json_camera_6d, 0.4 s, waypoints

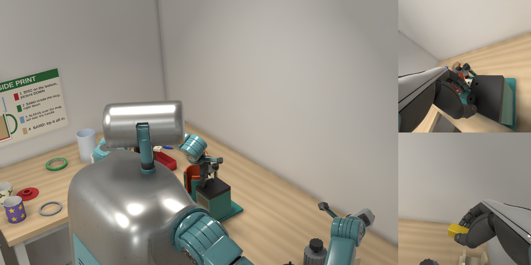R 440 268 1420, -8 36 93, 90 -37 22, 19, tips 15 29 124, 21 62 125, 4 62 125. L 16 172 1789, 5 88 47, -7 48 -88, 40, tips 15 -19 124, 24 -74 125, 7 -75 125. Base. Camera 1172, -5 -88 -47
{"right": {"position": [0.440, 0.268, 1.420], "rotation": [-0.422, -0.856, 0.300, 0.903, -0.367, 0.222], "gripper": 0.019, "thumb": [0.015, 0.029, 0.124], "index": [0.021, 0.062, 0.125], "middle": [0.004, 0.062, 0.125]}, "left": {"position": [0.016, 0.172, 1.789], "rotation": [0.996, -0.009, -0.087, -0.072, 0.475, -0.877], "gripper": 0.040, "thumb": [0.015, -0.019, 0.124], "index": [0.024, -0.074, 0.125], "middle": [0.007, -0.075, 0.125]}, "base": [0.000, 0.000, 0.000]}

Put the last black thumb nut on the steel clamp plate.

{"right": {"position": [0.440, 0.268, 1.420], "rotation": [-0.421, -0.856, 0.300, 0.903, -0.367, 0.222], "gripper": 0.004, "thumb": [0.016, 0.045, 0.119], "index": [0.020, 0.054, 0.123], "middle": [0.005, 0.056, 0.123]}, "left": {"position": [0.017, 0.187, 1.798], "rotation": [0.996, -0.010, -0.087, -0.072, 0.475, -0.877], "gripper": 0.026, "thumb": [0.015, -0.027, 0.124], "index": [0.024, -0.067, 0.125], "middle": [0.007, -0.066, 0.125]}, "base": [0.000, 0.000, 0.000]}
